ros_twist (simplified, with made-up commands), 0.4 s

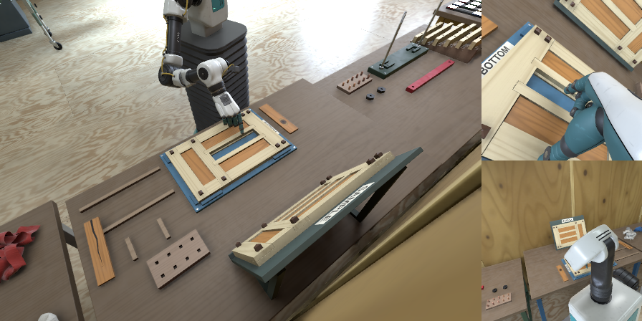R 497 -412 889, 1 2 -100, 96 -28 0, 71, tips 15 -11 123, 16 104 124, 6 45 78, -10 40 66, -21 39 59. Base. Camera 1002 -924 1560, -42 45 -79, 77 63 -6

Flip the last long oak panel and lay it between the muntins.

twist: {linear: {x: 0.004, y: 0.008, z: 0.003}, angular: {x: 0.00, y: 0.00, z: 0.07}}
gripper: {position: 0.054}
thumb: {thumb_x: 0.000, thumb_y: 0.041, thumb_z: 0.001}
index: {index_x: -0.004, index_y: -0.029, index_z: 0.002}
middle: {middle_x: 0.003, middle_y: 0.000, middle_z: -0.001}
ring: {ring_x: 0.000, ring_y: 0.000, ring_z: 0.000}
little: {little_x: 0.000, little_y: 0.000, little_z: 0.000}
cmd_vel: {linear: {x: 0.000, y: 0.000}, angular: {z: 0.000}}
